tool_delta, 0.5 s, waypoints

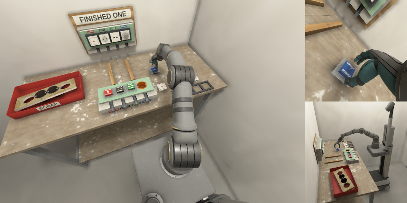R 17 577 722, 0 100 0, -33 0 95, 56, tips 13 5 104, 20 73 105, 5 74 105. Base. Camera 642, 0 82 57, 100 0 0

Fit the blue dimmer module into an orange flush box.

R503501525500501499501t501500500i500501501m500500500
